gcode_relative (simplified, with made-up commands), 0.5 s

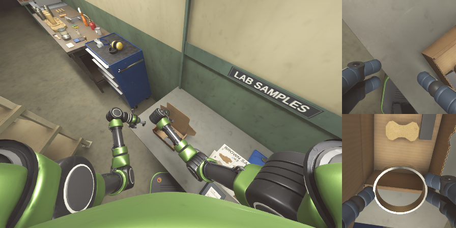R 524 54 180, 9 4 -100, -86 52 -5, 58, tips 0 -37 145, 12 37 146, -12 38 146. L 490 245 186, 15 -8 -99, 7 -99 10, 44, tips 0 31 146, 12 -30 146, -12 -30 147. Base. Head 0 58. Camera 102 2 974, 53 0 -85, 0 -100 0

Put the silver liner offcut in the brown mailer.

T1 G91 G1 X0.4 Y0.4 Z-25.8 A-1.5 B2.2 C1.5 S43.3
T2 G91 G1 X0.1 Y0.4 Z-0.2 A0.0 B0.0 C0.0 S44.0
